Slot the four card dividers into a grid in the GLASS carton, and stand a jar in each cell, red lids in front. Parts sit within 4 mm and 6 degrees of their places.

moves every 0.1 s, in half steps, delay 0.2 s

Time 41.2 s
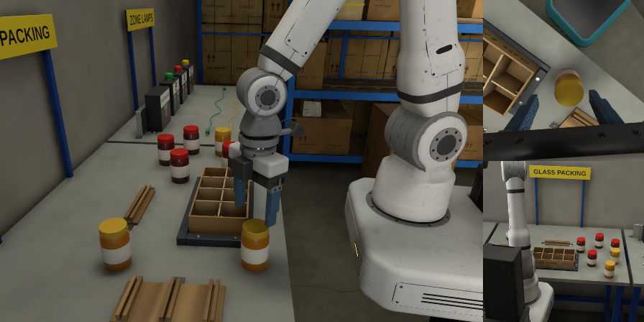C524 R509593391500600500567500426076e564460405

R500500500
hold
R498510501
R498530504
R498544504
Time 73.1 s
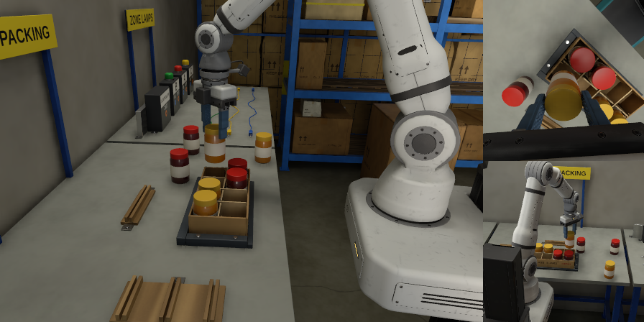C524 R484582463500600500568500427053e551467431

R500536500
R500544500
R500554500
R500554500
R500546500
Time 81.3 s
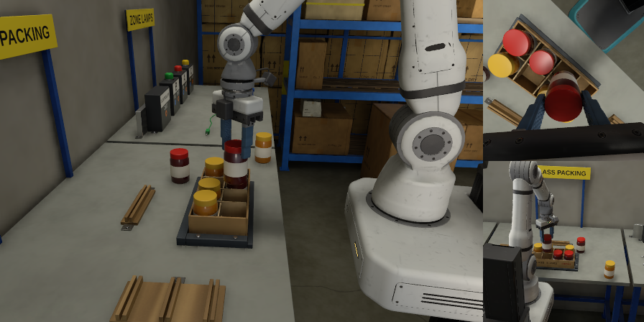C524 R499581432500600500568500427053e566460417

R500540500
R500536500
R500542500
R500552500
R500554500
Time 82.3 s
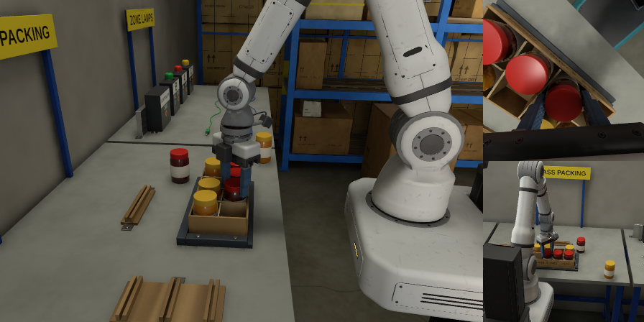C524 R498603432500600500568500427053e548466421

R500500500
hold
R500502500500500500510
R500502500500500500509
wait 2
R501494502
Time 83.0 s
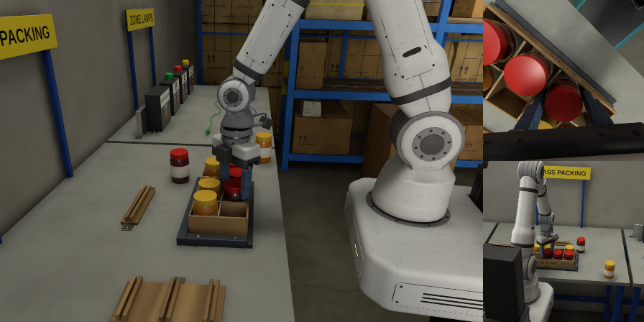C524 R498603432500600500568500427062e548466421

R501472502
R501446502500500500514
R505432515
R509434535
R516458568
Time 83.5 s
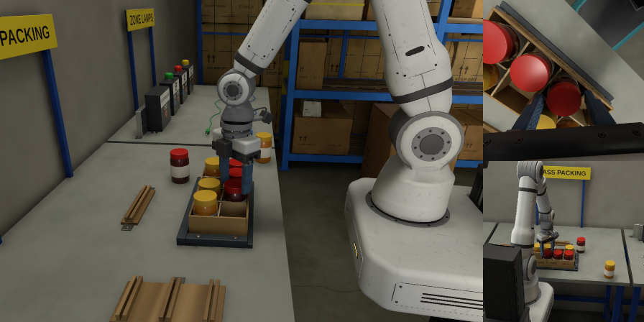C524 R499596432500600500568500427063e556463420

R525480592
R526496607
R526500610
R528502608
R528502608
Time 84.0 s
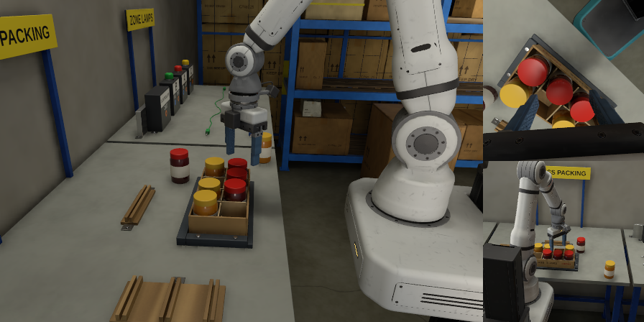C524 R504588452500600499568500427076e561462427

R526502610
R526502610
R529504610
R529504610
R526506610
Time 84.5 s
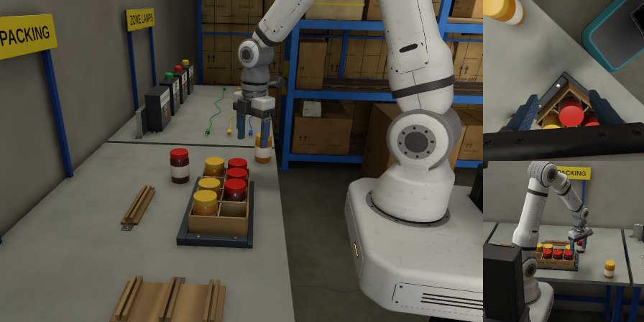C524 R510589480500600499568499427076e561465439

R526506610
R526510607
R525512605
R521518585
R517518562
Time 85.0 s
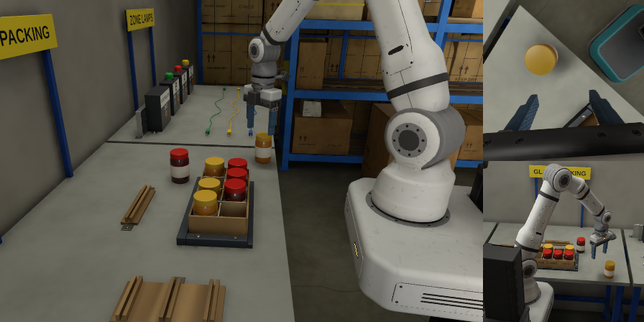C524 R517590508500600499568500427076e559471454

R509512532
hold
R498500501
hold
R500504500
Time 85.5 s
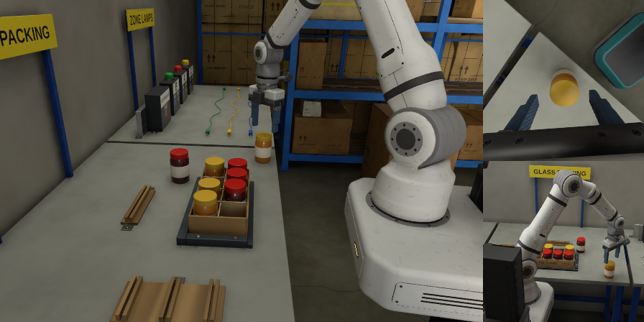C524 R520593519500600500568500427076e559474460

R500520497
R498538494
R499546496
R499544498500500500466
R500528500
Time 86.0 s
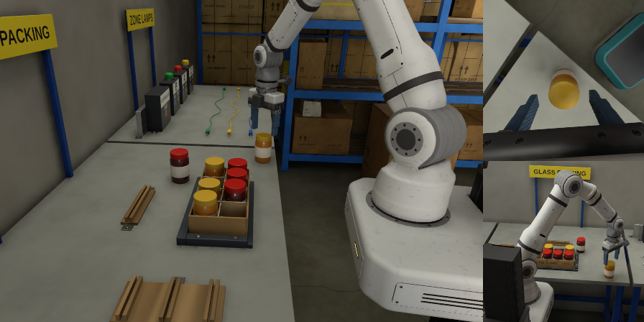C524 R520597519500600500568500427076e558475461

R500514500
R500504500
hold
hold
hold
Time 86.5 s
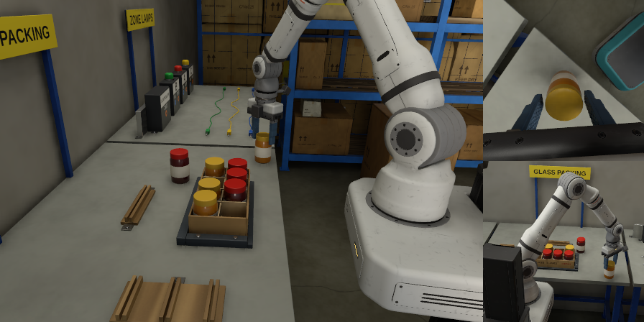C524 R520604518500600500568500427054e555478464

hold
hold
R500472497
R498442494
R490414479
R482406460
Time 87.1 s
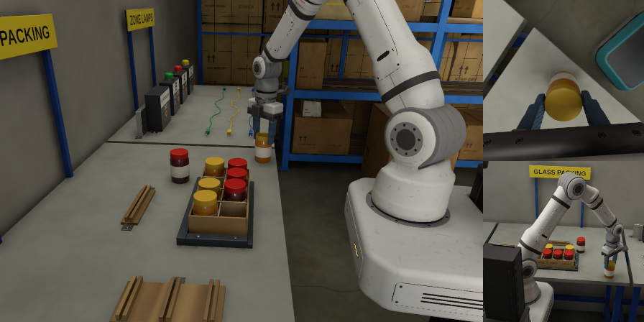C524 R519601518500600500568500427053e557476461

R469416440
R462432422
R454452410
R451466404
R450480403
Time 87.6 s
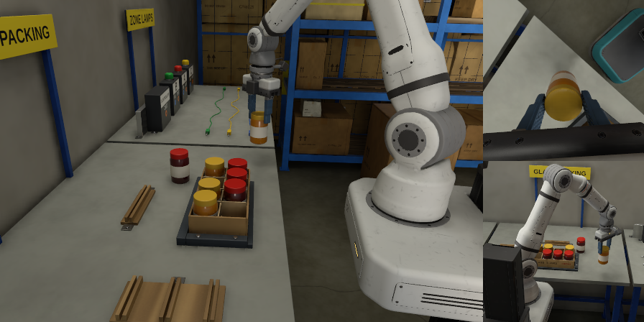C524 R513581505500600500568500427053e561467445

R450488400
R448494400
R449498399
R448500400
R449500399
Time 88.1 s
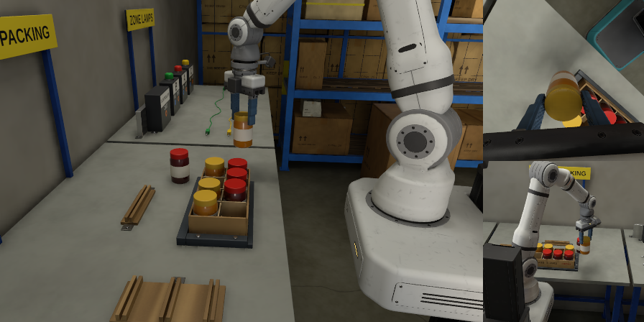C524 R500577479500600500568500427053e560463433

R448500400
R450500403
R458500418
R467498438500500500500
R482498468
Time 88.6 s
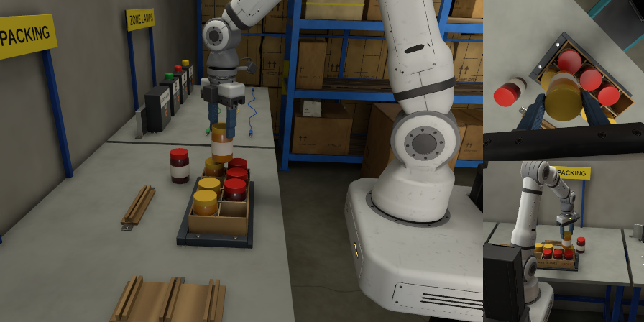C524 R487577454501600500568500427053e557463425

R492500488
hold
hold
R500518500
R502536499498500501500
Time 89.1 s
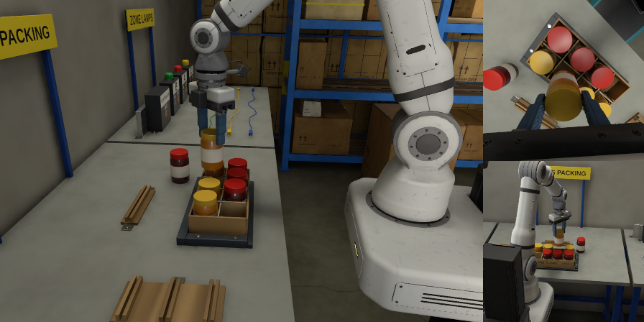C524 R484577448501600500568500427053e555464424

R502546499
R500542500
R500538500
R500536500
R500544500
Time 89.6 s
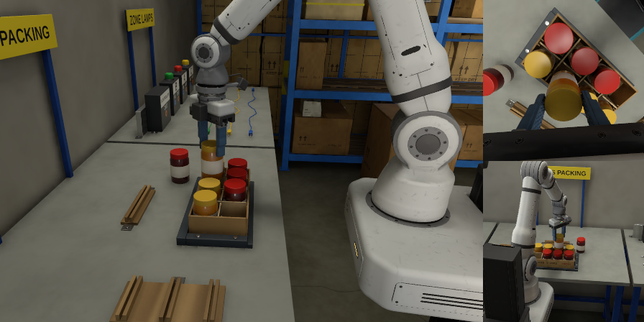C524 R484586447500600500568500427053e550466426

R500552500
R500554500
R500548500
R500532500
R500518500
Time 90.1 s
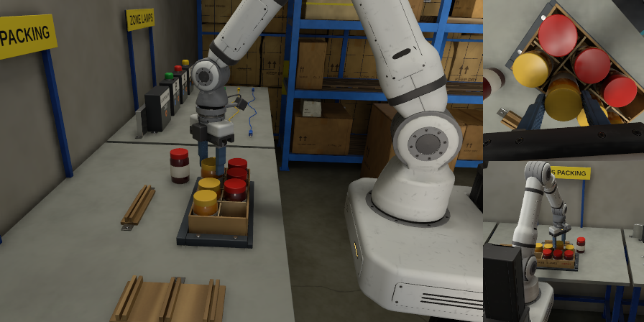C524 R484599447500600500568500427053e541471428

hold
R503500500
hold
hold
R500502500500500500510
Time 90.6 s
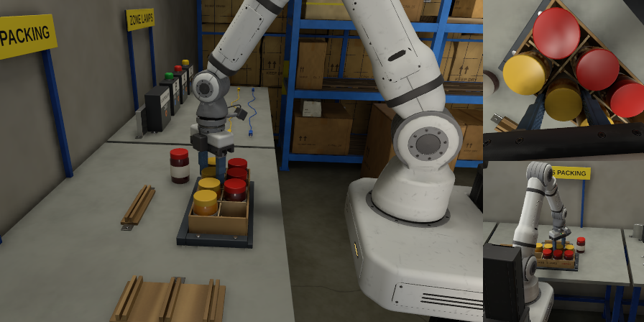C524 R484603447500600500568500427053e540472429

R500502500500500500509
hold
hold
R500494500
R500474500
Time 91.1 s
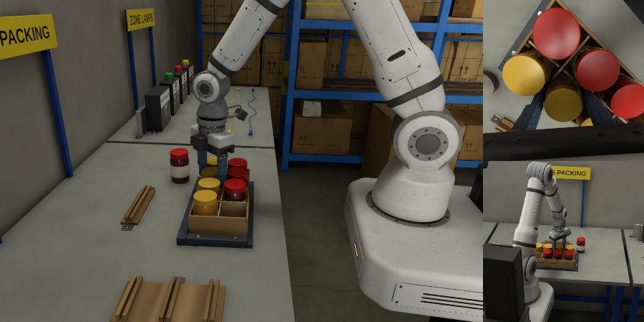C524 R484603448500600500568500427062e540472429

R498452501500500500514
R495444510
R483454523
R463474548
R446490568
